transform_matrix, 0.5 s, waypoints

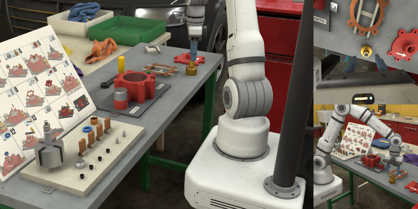R 351 -406 63, -1 1 -100, 38 -93 -1, 56. Camera -94 989 558, 35 -83 -44, -92 -40 1
matrix: 0.925 0.379 -0.009 0.351 0.379 -0.925 0.011 -0.406 -0.004 -0.014 -1.000 0.063; gripper: 0.056

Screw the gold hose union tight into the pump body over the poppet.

matrix: 0.925 0.379 -0.002 0.355 0.379 -0.925 0.007 -0.406 0.001 -0.007 -1.000 0.006
